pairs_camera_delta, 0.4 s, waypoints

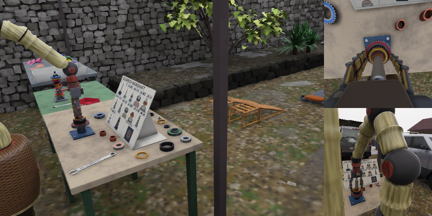R -486 45 1572, 7 94 34, 44 28 -85, 77. Base. Camera 670, -7 -93 -35

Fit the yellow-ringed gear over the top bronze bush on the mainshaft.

position x=-11 y=-146 z=-55
